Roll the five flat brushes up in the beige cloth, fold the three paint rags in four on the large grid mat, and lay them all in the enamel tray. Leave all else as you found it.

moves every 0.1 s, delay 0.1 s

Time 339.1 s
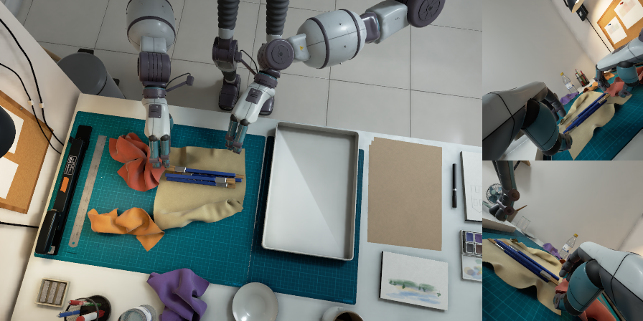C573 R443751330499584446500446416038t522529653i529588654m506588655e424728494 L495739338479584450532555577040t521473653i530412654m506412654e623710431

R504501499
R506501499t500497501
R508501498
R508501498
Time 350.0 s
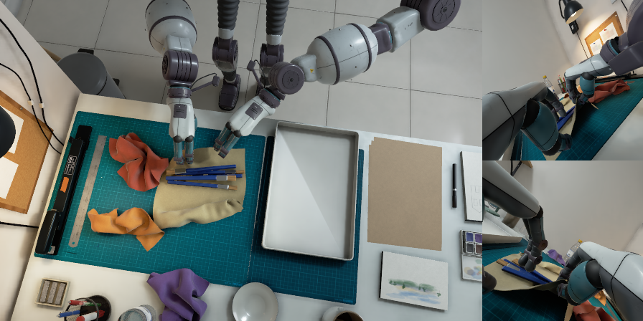C573 R460746327497584446497446416000t521551651i529567654m506565653e432730489 L487746338455583468544552574040t521473653i530412654m506412654e628703423

L483510498508509510500
L487508495506506506500
L491503490502503503500
L492502488
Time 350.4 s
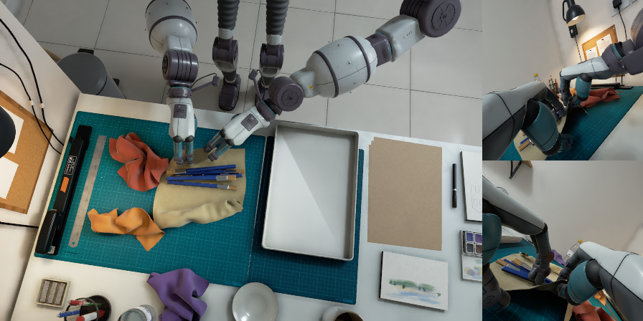C573 R460746327497584446497446416000t521551651i529567654m506565653e433730489 L479750337442579483546550573040t521473653i530412654m506412654e626701415

L492502488
L494501488
L496501488
L498501489
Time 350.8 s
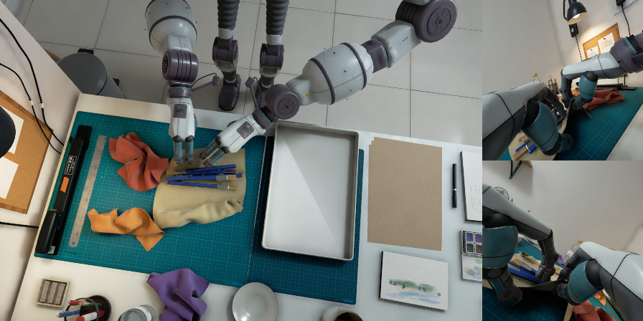C573 R460746327497584446497446416000t521551651i529567654m506565653e432730489 L476750332441579483547550573040t521473653i530412654m506412654e622701411

L497500490
L497499489
L498499490500499499500
L502498493499497498500e499499498
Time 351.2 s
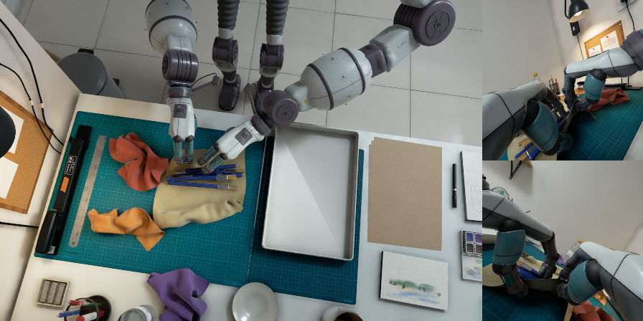C573 R460746327497584446497446416000t521551651i529567654m506565653e432730489 L475750328441579483547550573040t521473653i530412654m506412654e620700408

L507497497498494497500
L510497500498493496500
L511497501498492495500
L510496500497492495500
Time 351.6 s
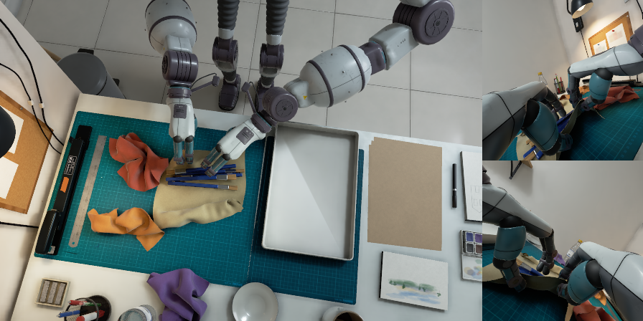C573 R460746327498584446497446416000t521551651i529567654m506565653e432730489 L478749326446581477543549575040t521473653i530412654m506412654e620701410

L510497500497492495500
L510497500497492495500
L510497500498492495500
L509497499498492496500
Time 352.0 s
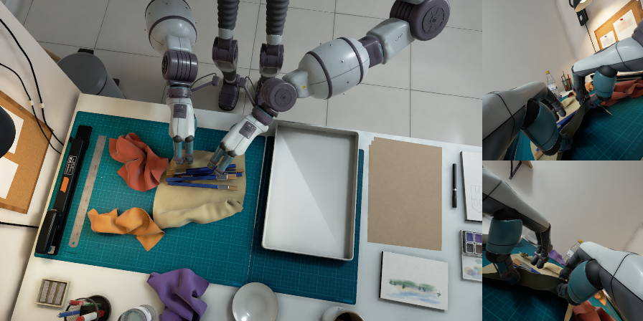C573 R460746327498584446497446416000t521551651i529567654m506565653e432730489 L483748326455584469538549578040t521473653i530412654m506412654e620705415

L509497499497492496500
L505498500498495497500
hold
hold
